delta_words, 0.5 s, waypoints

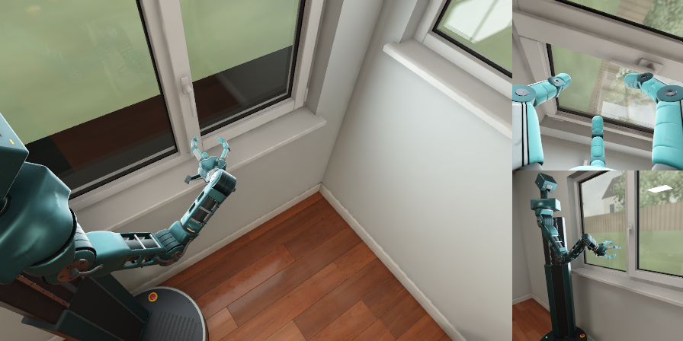R -147 904 762, -24 7 97, 23 -96 13, 83, tips 0 -50 152, 43 25 152, -43 25 152. Camera 2115, 3 81 59, 100 -3 0

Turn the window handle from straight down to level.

R left 55 up 58 away 83 tipnear 3 ccw 22 tipright 20 open 1t500500500i501500500m500500500
